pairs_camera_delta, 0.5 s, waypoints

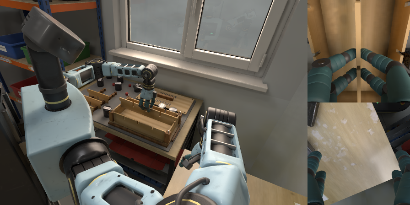R 145 232 555, -6 83 56, -55 -49 67, 112, tips 19 -66 131, 19 66 131, -19 66 131, -19 -66 131. L -40 33 988, -9 82 57, 46 -47 75, 0, tips 19 7 130, 19 -8 130, -19 -7 130, -19 8 130. Base. Camera 700, 6 -83 -56

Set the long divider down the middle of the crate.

R: position x=+1 y=+0 z=+0 | L: position x=-3 y=+16 z=+12 rotation rx=-1.0 ry=+1.0 rz=-1.6 thumb thumb_x=+0 thumb_y=-26 thumb_z=-17 index index_x=+0 index_y=+39 index_z=-31 middle middle_x=+0 middle_y=+39 middle_z=-32 ring ring_x=+0 ring_y=-37 ring_z=-31 | base forward=+0 left=+0 turn_left=+0.0
